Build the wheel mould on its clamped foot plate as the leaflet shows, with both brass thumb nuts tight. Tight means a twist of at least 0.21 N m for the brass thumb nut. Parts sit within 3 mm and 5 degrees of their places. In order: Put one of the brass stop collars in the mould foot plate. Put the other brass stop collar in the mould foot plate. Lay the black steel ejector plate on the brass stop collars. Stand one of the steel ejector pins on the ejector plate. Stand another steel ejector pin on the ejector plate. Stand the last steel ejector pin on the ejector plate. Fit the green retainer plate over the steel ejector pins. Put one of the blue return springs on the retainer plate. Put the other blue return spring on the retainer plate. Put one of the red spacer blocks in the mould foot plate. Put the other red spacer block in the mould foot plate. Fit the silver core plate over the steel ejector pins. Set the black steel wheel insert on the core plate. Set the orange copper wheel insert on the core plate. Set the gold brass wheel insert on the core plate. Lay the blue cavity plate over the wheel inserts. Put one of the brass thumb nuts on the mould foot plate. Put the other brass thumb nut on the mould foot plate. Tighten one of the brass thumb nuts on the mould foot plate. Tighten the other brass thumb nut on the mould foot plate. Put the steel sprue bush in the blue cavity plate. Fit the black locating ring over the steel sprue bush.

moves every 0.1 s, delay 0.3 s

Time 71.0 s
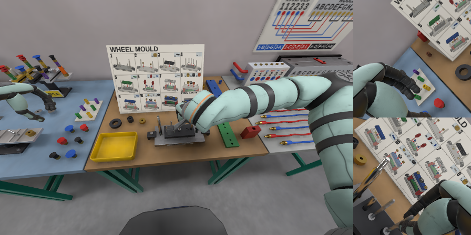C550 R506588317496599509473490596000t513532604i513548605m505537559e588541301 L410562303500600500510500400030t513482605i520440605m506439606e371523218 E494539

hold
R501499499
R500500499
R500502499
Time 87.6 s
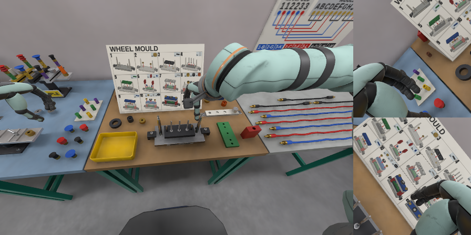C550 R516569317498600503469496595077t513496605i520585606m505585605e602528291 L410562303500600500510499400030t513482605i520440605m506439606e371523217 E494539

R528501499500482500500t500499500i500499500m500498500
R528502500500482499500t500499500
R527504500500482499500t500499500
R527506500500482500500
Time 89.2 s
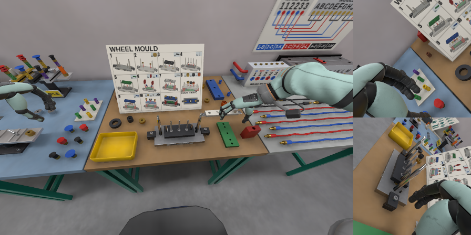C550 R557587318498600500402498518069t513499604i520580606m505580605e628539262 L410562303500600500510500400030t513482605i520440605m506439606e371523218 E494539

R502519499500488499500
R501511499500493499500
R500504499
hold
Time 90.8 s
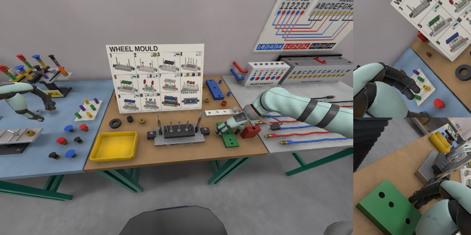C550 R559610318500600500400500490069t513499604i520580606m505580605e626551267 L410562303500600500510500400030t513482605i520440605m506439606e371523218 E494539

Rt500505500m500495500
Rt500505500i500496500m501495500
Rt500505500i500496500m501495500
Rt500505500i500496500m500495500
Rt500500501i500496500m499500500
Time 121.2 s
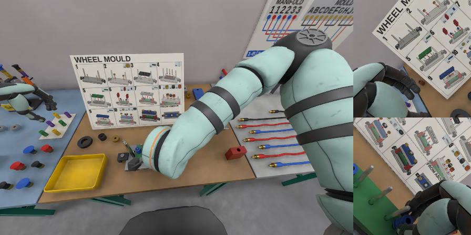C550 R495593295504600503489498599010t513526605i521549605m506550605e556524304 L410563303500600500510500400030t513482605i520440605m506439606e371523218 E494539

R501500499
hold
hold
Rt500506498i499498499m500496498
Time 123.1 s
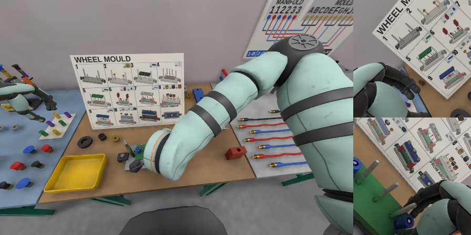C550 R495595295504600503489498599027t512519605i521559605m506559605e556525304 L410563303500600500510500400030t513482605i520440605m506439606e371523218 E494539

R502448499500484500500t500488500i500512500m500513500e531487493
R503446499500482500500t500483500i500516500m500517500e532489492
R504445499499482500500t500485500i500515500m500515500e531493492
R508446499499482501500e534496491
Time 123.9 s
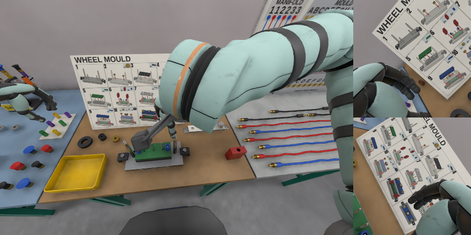C550 R496559295502600503454498589065t512501605i520578606m506578605e577514298 L410563303500600500510499400030t513482605i520440605m506439606e371523218 E494539

R542480499499484500500e545521483
R548490499499483500500e548528478
R553499499499482500500e551531469
R554507499499482499500
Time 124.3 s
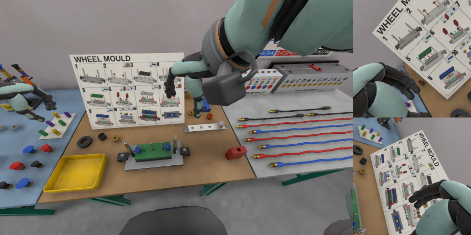C550 R507541295500600503432498573068t512499605i520580606m506580605e594516291 L410563303500600500510500400030t513482605i520440605m506439606e371523218 E494539

R553514498499482499500
R549521498498482499500
R545527499498482499500e529521453
R539534499499482499500e519526465
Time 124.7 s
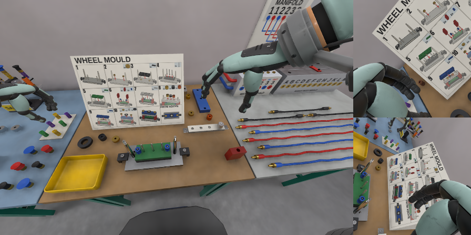C550 R532542295499600503413497549068t512499605i520580606m506580605e621532272 L410563304500600500510500400030t513482605i520440605m506439606e371523218 E494539

R532540499499482498500e513537480 Le499501502
R526544499499482498500
R521549499499482499500
R514551499499482499500
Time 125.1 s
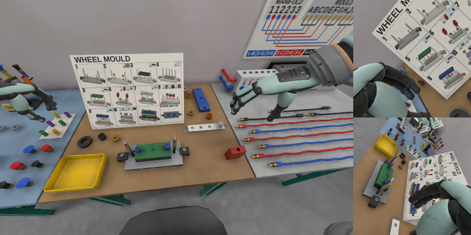C550 R550555294498600502403498524068t512499605i520580606m506580605e631544256 L410563304500600500510500400030t513482605i520440605m506439606e371523218 E494539

R508551498499482498500
R504544498499486498500e493533501
R501532499499490499500
R500517499500494499500
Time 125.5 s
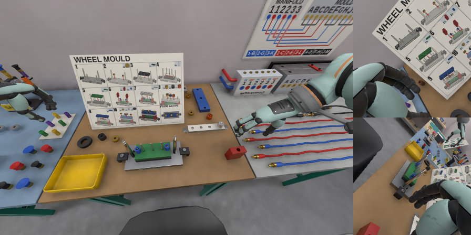C550 R558577294498600500400499496068t512499605i520580606m506580605e631564253 L410562304500600500510500400030t513482605i520440605m506439606e371523218 E494539

hold
hold
hold
Re504490498
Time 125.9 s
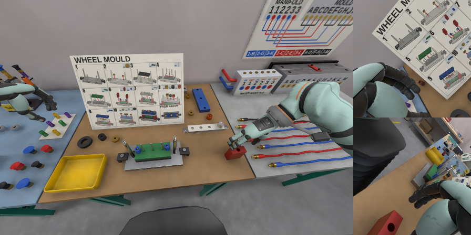C550 R558589294500600499402499483068t512499605i520580606m506580605e629571254 L410563304500600500510500400030t513482605i520440605m506439606e371523218 E494539

Re509469495
Re510453494
Re507449494
Re503449495
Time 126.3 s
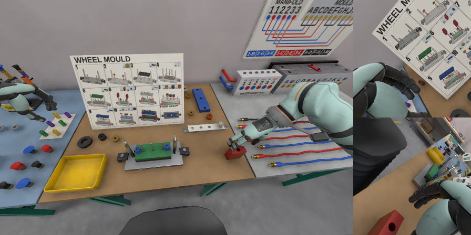C550 R558589294500600500402500483068t512499605i520580606m506580605e630569253 L410563304500600500510500400030t513482605i520440605m506439606e371523218 E494539

R500498499e498453497
Re496461498
Re495470499
Re496480500
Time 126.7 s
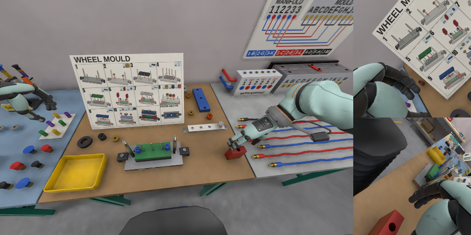C550 R558589294500600499402500483068t512499605i520580606m506580605e633547251 L410563304500600500510500400030t513482605i520440605m506439606e371523218 E494539

Re497486500
Re497489501
hold
Re499494501
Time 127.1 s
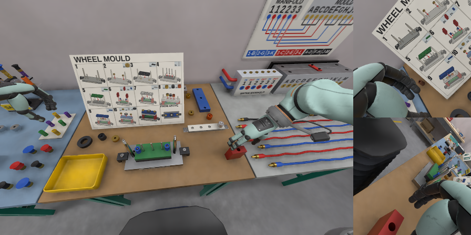C550 R558589294500600499402500483068t512499605i520580606m506580605e631532250 L410563304500600499510499400030t513482605i520440605m506439606e371523218 E494539

hold
Re498495502
hold
Re498495501
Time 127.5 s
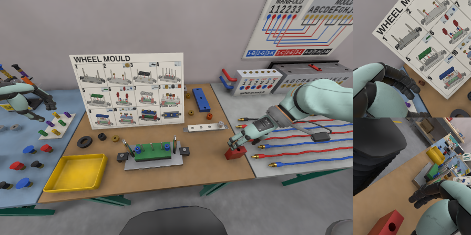C550 R558588294500600500402500483068t512499605i520580606m506580605e630528250 L410563304500600500510500400030t513482605i520440605m506439606e371523218 E494539

hold
hold
hold
R501501499
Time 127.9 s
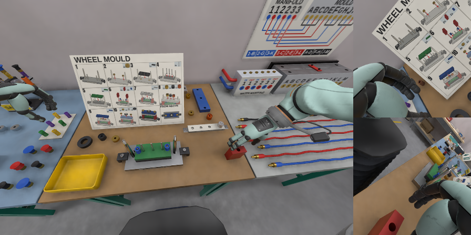C550 R558589294500600499402500483068t512499605i520580606m506580605e629526250 L410563304500600499510500400030t513482605i520440605m506439606e371523218 E494539

R500511499500501500500
R499522498501502500500
R500522498
R500517499
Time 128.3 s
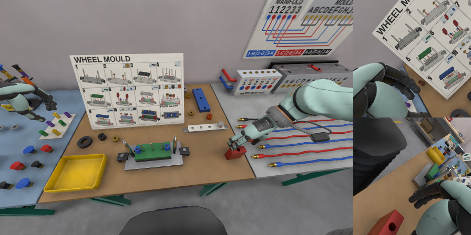C550 R559589294500600500402500483068t512499605i520580606m506580605e629526250 L410563304500600500510500400030t513482605i520440605m506439606e371523218 E494539

R500509499
hold
hold
Ri500498500m500497500
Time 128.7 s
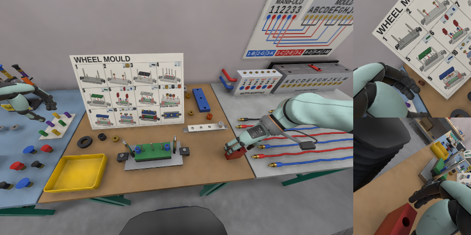C550 R558598294500600500401500484068t512499605i520580606m506580605e629528252 L410563304500600500510500400030t513482605i520440605m506439606e371523218 E494539

Rt500503500i500496500m500495500
hold
Ri500496500m500495500
Rt500502500i500496500m500495500
Rt500502500i500496500m500495500
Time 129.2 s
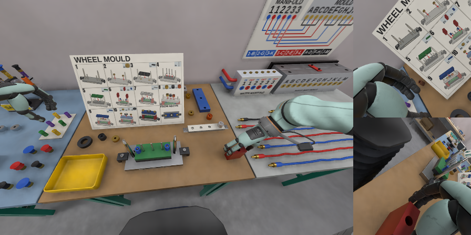C550 R558599294500600500401500484064t512500605i520577606m506577605e629528253 L410563304500600500510500400030t513482605i520440605m506439606e371523218 E494539

Ri500496500m500495500
Rt500502500i500496500m499500500
Ri500496500m500501500
Ri500496500
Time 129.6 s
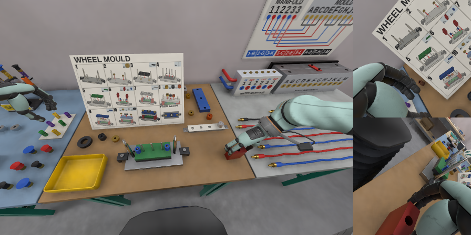C550 R558599294500600500401500484057t513503605i520573606m506572605e629528253 L410563304500600500510500400030t513482605i520440605m506439606e371523218 E494539

Rt500505500i500497500m500495499
Rt501523498i499489499m500487498
Rt503539492i499481497m499480495
Rt503542489i498479496m499480494
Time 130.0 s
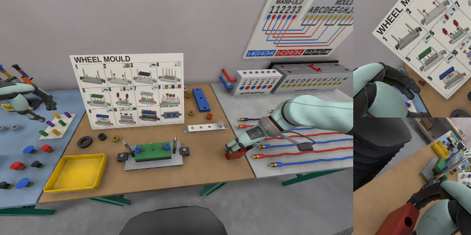C550 R558599294500600500401500484055t513504605i520570606m506572605e629528253 L410563304500600500510500400030t513482605i520440605m506439606e371523218 E494539

R500496499500501500500t504543487i498477495m499478493
R500484499500505500500
R500470499500509500500
R500460499500513500500
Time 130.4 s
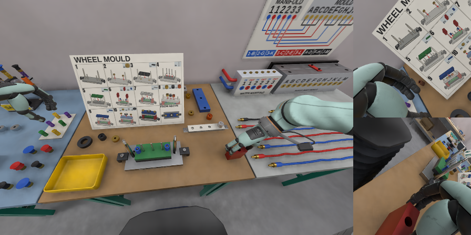C550 R558599294500600500401500484050t513507605i520569605m505569605e629528253 L410563304500600500510500400030t513482605i520440605m506439606e371523218 E494539

R500455499500516500500
R499453498500517500500
R499454499500518500500
R497455500500518501500
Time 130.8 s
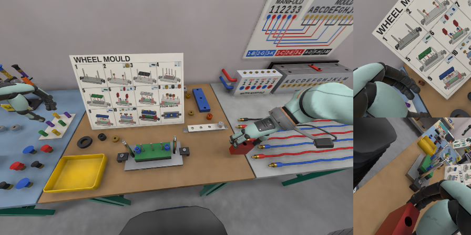C550 R558583294501600501400501504050t513507605i520569605m505569605e630524243 L410563303500600500510500400030t513482605i520440605m506439606e371523218 E494539

R493455499499517501500
R489455499499517500500
R485456499500517500500
R479459500500517501500
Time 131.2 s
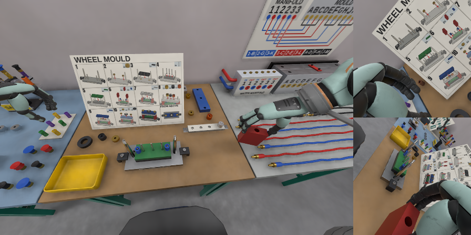C550 R557565294500600500404500528050t513507605i520569605m505569605e630523237 L410563304500600500510500400030t513482605i520440605m506439606e371523218 E494539

R474463500500518501500
R468468500500518501500
R463474499500518500500e480485547
R459481499500518500500e473479546
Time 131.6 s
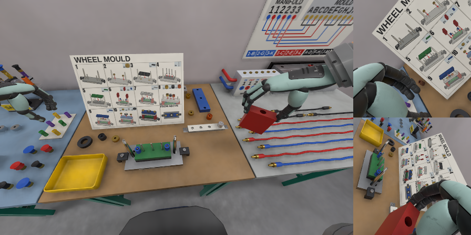C550 R550547294501600500415501552049t513507605i520569605m505569605e629521242 L410563304500600500510500400030t513482605i520440605m506439606e371523218 E494539

R456486500500518501500
R455492500500518501500
R456498499500517501500t502542487
R458506499500517501500
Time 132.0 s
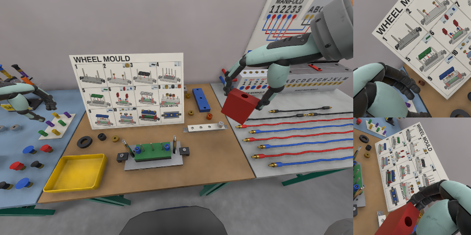C550 R530536294501600500435501576049t513507605i520569605m505569605e616511266 L410562303500600499510499400030t513482605i520440605m506439606e371523218 E494539

R461513499500517501500
R467521499501517501500
R474529499501517501500
R482536499500517501500
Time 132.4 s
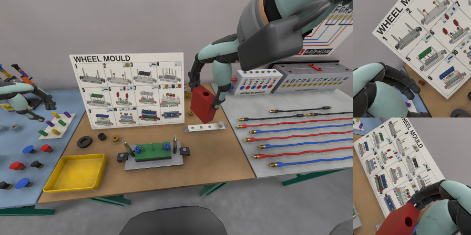C550 R513538295501600500454501589050t512507605i520569605m505569605e601502277 L410562303500600499510499400030t513482605i520440605m506439606e371523218 E494539

R489539499499517501500
R495535500499514501500
R499527499500509500500
R501514498500505500500
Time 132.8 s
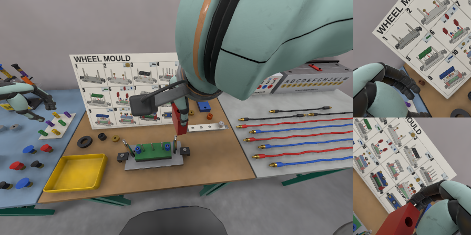C550 R502552295501600500478500598049t511507605i520569605m505569605e583496284 L410562303500600499510499400030t513482605i520440605m506439606e371523218 E494539

R502503499
hold
hold
R501502501501500500500
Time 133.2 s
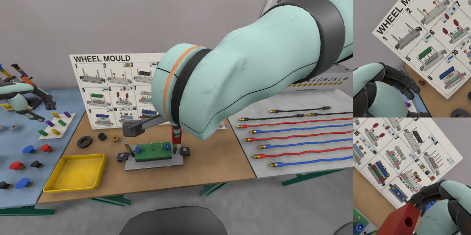C550 R501562295501600500490500600049t511507605i520569605m505569605e573495287 L410562303500600499510499400030t513482605i520440605m506439606e371523218 E494539

R500505502
R500506501
R501507500
R502511499t505542488
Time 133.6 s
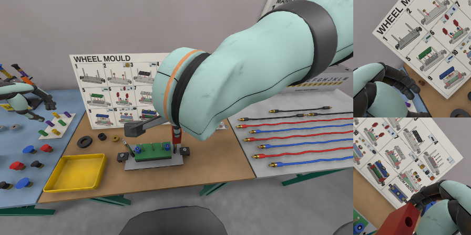C550 R501563296500600501490500600049t511507605i520569605m505569605e573496287 L410562303500600500510500400030t513482605i520440605m506439606e371523218 E494539

R502514498
R501517498
R501520499
R501522499e491516512
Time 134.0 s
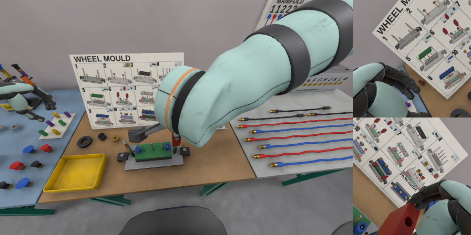C550 R501569296500600501490499600050t512507605i520569605m505569605e571498290 L410562303500600500510500400030t513482605i520440605m506439606e371523218 E494539

R501522499e491517512
R501522499e492516511
R502522499e493516510
R501520499e492516509
